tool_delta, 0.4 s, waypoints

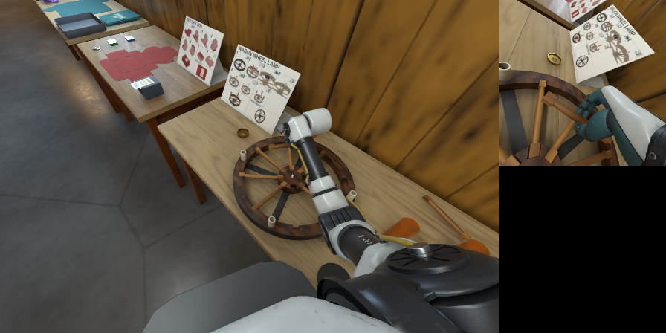R 165 591 585, -1 100 0, -19 0 98, 13, tips 15 32 125, 23 60 125, 7 60 125, -10 43 56, -22 42 50. Base. Camera 1503, 0 78 62, 100 0 0

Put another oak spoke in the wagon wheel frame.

R500499499500500500487t501512496i499495499m499494498r500499500l501499500 B423479448
